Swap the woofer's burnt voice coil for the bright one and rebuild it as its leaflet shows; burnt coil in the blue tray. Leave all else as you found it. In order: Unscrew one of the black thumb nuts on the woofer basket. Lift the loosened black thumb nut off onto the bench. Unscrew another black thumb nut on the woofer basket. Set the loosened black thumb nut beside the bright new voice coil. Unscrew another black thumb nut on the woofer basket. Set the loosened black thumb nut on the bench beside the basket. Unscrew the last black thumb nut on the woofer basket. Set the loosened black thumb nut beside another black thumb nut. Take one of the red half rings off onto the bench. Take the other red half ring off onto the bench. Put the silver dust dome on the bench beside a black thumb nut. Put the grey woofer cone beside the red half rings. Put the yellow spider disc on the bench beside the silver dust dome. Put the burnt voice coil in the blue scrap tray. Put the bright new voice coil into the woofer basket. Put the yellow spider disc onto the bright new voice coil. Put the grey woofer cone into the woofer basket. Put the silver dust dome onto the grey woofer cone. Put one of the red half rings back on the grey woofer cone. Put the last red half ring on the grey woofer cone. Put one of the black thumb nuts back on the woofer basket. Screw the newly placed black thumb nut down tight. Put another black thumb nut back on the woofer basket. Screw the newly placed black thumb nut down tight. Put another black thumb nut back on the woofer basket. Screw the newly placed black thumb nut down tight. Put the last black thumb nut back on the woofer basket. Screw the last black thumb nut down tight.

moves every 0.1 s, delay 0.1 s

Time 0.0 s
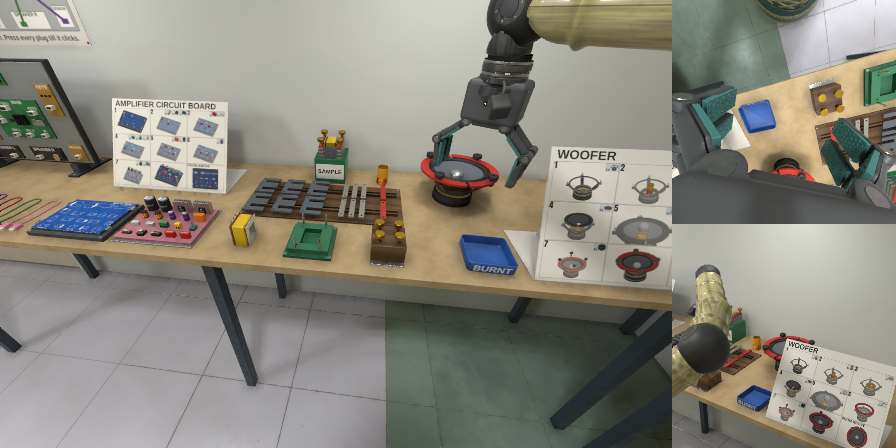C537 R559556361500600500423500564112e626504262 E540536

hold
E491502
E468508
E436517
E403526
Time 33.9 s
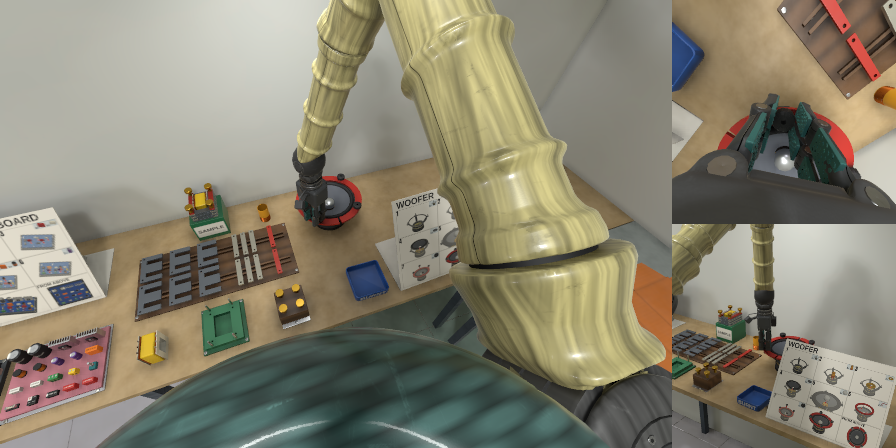C552 R481678393500600500419500559025e515510359 E481552

R500500501500445500500e536509514
R500500501500445500500
R500500501500445500500
R500500501500445500500e538516513
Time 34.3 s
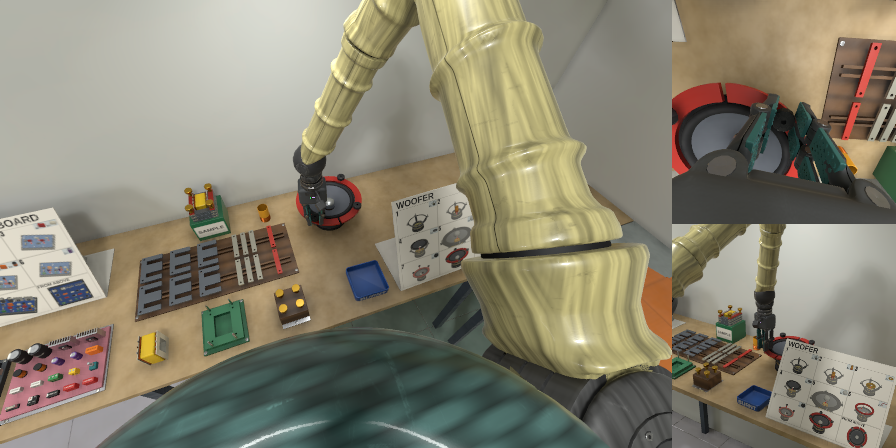C552 R481678393500600500402500479025e529513364 E481552

R499500501500445500500
R499500501500444500500
R499500501500444500500e533519509
R499500501500445500500
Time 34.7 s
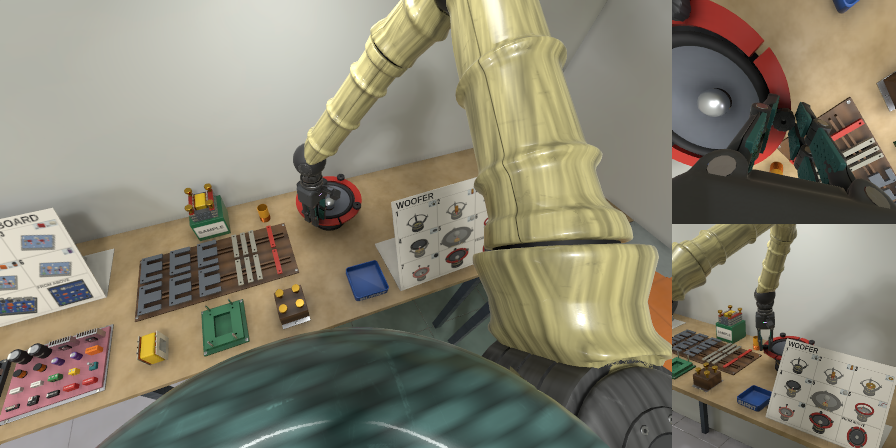C552 R481678393500600500459500409025e547522370 E481552

R499500501500446500500e527518507
R499500501500447500500
R499500500500447500500e522516505
R499500500500448500500
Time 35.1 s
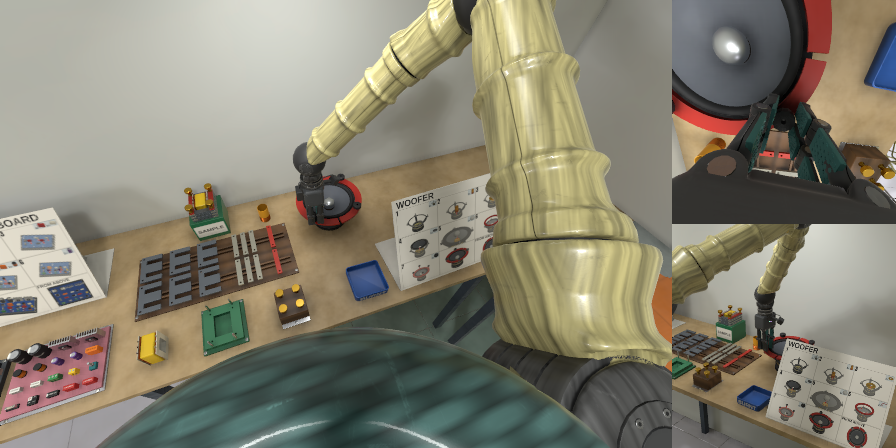C552 R481678393500600500529500404025e555527372 E481552

R499500500499450500500e517513503
R499500500499454500500
R499500499500464500500e512510502
R500500499500482500500
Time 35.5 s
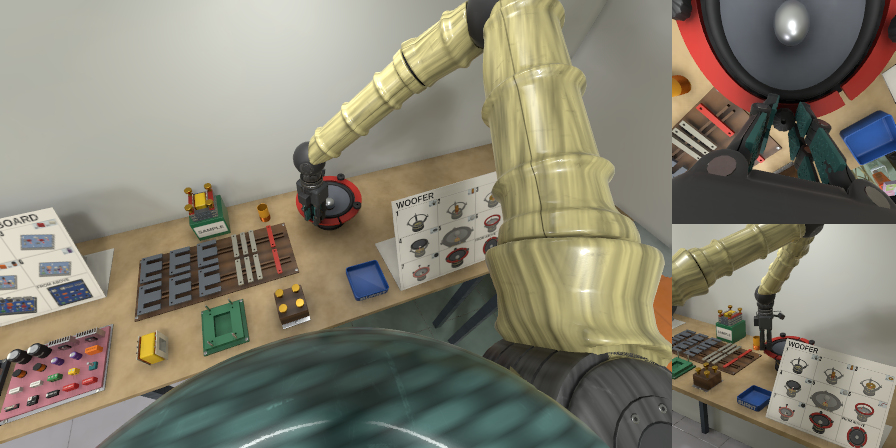C552 R481677393500600500585500447025e562532374 E481552

hold
hold
R500500499500520500512
R499500500500540500500
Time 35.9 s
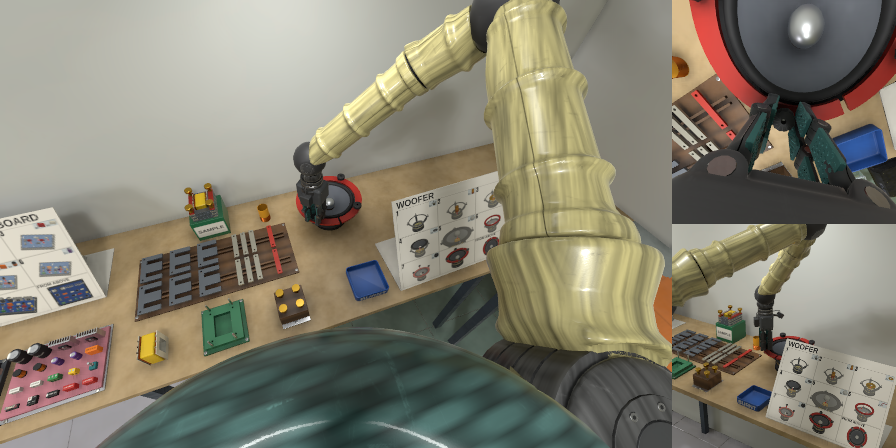C552 R481677393500600500584500445028e562533374 E481552

R499499500499548500500e488490498
R499499500500551501500
R500500500500552500500e484487497
R500500500500552500500
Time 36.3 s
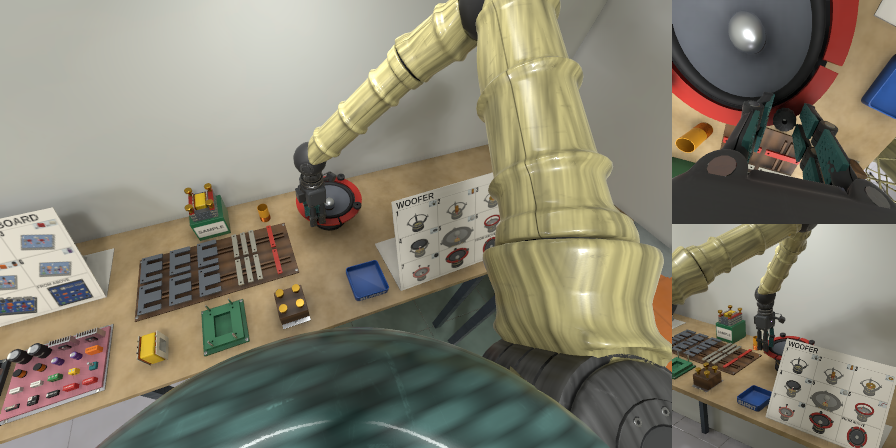C552 R481678393499600500532500405037e558529373 E481552

R500500499500553500500e480486495
R499499499500554500500
R499499500500554500500
R500499500500554500500e472484492
